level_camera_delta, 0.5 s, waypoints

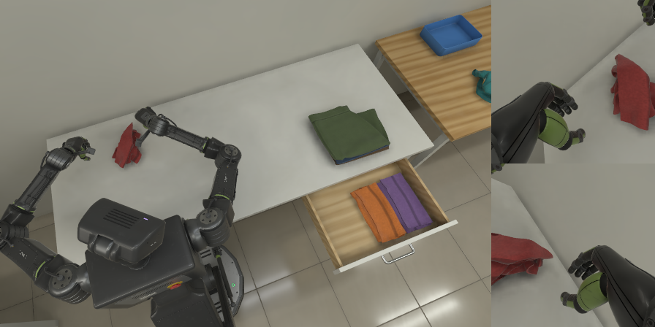R -471 1133 741, -15 94 31, -73 -31 61, 36, tips 15 21 125, 21 72 126, 4 73 125, -12 73 121, -28 75 109. L -700 1118 590, -4 99 9, 26 10 -96, 36, tips 14 -21 125, 21 -72 126, 4 -72 125, -12 -73 121, -28 -75 110. Base. Camera 2066, -2 90 43, 100 2 0

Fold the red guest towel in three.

R498504506499500500501t500500500m500500499r500500500l500500500 L498504506499500500501t500500500i500500500m500500500r500500500l500500500 B573495510
